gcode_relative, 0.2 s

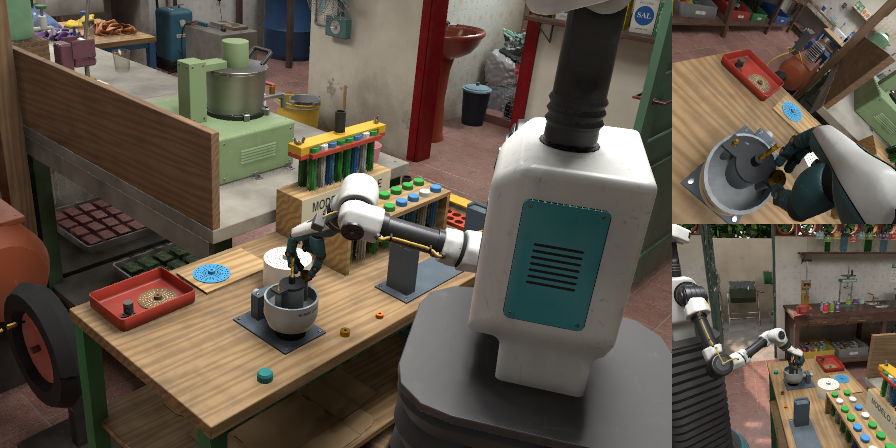R 425 -406 143, 0 0 -100, 94 -33 0, 21, tips 14 33 123, 24 69 125, 6 69 125, -10 40 66, -21 39 60. Base. Camera 47 845 881, 22 -87 -43, -96 -28 6

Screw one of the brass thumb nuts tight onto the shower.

G91 G1 X0.0 Y0.0 Z0.0 A0.0 B0.0 C0.0 S5.6
M100 (thumb) -0.1 -4.1 0.8
